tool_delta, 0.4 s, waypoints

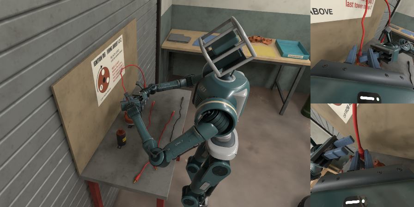R -160 849 1144, -74 12 -66, -54 47 70, 14. L -159 803 1125, -26 23 94, 96 0 27, 32. Base. Camera 1012, 1 60 80, 100 -2 0

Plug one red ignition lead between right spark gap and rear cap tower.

R501506503494493480486 L494510464500500500501 B500500500
